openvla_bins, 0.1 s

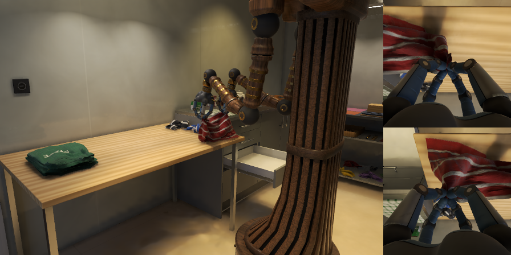R 242 -115 1982, -19 90 39, -98 -18 -8, 8, tips 0 -16 174, 12 0 172, -1 12 171, -10 1 171. L 62 -71 1803, -19 90 40, 0 40 -92, 4, tips 0 11 176, 14 -1 175, 0 -13 176, -10 3 175. Base. Camera 1319, 0 -98 -22

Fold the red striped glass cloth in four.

130 125 120 130 128 130 0 128 128 128 128 128 128 128 128 128 128 128 128 130 124 120 130 127 131 0 128 128 128 128 128 128 128 128 128 128 128 128 128 128 128
